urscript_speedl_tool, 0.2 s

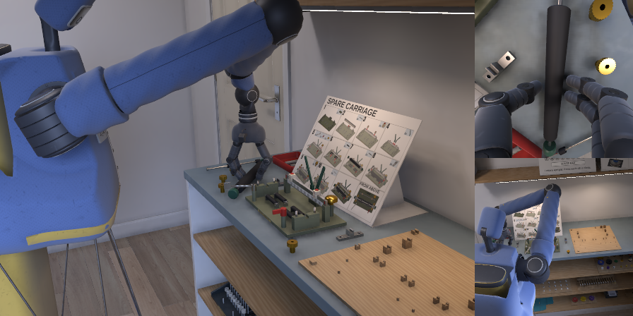R 15 569 1632, 0 100 1, -94 -1 35, 40, tips 0 -32 177, 15 30 178, -15 30 178. Base. Camera 597, -1 30 95, 100 5 0

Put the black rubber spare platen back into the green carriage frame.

speedl(in_tool([0.004, 0.001, 0.007, 0.00, 0.00, 0.00]), a=5)
rq_move(189)
set_thumb([0.000, 0.000, 0.000])
set_index([0.000, 0.000, 0.000])
set_middle([0.000, 0.000, 0.000])
set_base([0.000, 0.000, 0.00])
